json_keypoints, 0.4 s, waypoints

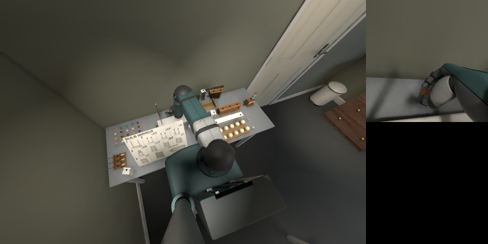R 650 74 19, 20 39 -90, 90 -44 1, 20, tips 15 29 124, 22 63 125, 4 65 124. Base. Head -18 62. Camera 1 153 1028, 45 -14 -88, -31 -95 0
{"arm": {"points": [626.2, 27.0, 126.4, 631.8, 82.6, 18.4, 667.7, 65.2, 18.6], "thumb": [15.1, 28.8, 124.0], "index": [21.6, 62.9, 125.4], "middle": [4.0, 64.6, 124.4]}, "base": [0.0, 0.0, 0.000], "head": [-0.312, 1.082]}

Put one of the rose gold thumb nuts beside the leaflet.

{"arm": {"points": [624.0, 27.3, 157.7, 636.3, 79.6, 49.7, 659.1, 68.3, 49.8], "thumb": [16.1, 40.9, 121.0], "index": [20.6, 52.9, 122.4], "middle": [4.2, 59.7, 123.0]}, "base": [0.2, 0.0, -0.001], "head": [-0.306, 1.078]}
